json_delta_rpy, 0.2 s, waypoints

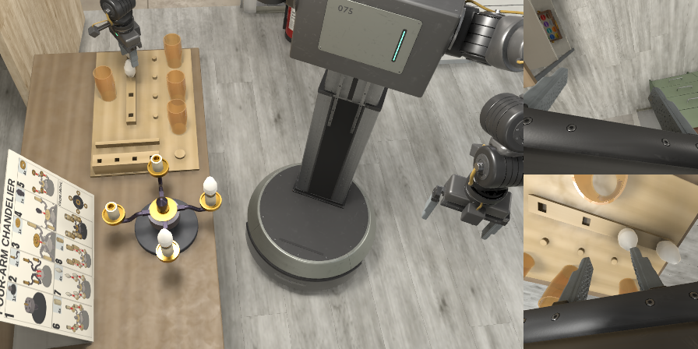R 115 -678 143, 0 0 -100, -54 -84 0, 52. L 505 291 445, 0 0 -100, 0 100 0, 110. Base. Camera 1109 33 1369, -52 -13 -85, -34 94 6

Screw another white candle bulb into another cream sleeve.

{"right": {"position": {"x": -20.9, "y": -24.6, "z": -26.0}, "rotation": {"roll": -0.1, "pitch": -0.2, "yaw": 5.0}}, "left": {"position": {"x": 1.1, "y": -0.4, "z": -0.2}}, "base": {"forward": 0.2, "left": -0.1, "turn_left": 0.0}}
